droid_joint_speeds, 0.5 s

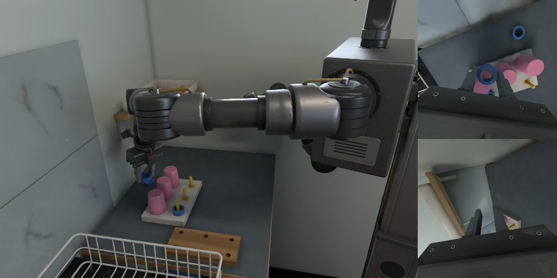R joints 9 -7 -17 137 41 -87 46, 522 -155 1065, 82 27 -50, -47 -15 -87, 25. L joints 88 30 -99 75 -71 -5 120, 648 268 977, 20 -4 -98, -26 -97 -1, 41. Torso joints 823. Base. Camera -3 888 1531, 48 -76 -44, -86 -52 -3

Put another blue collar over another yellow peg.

[0.00, -0.01, 0.00, -0.01, 0.03, 0.01, -0.04, 0.77, 0.02, 0.03, -0.10, 0.66, 0.03, -0.16, 0.44, 0.67, 0.002, 0.000, 0.000, 0.000]
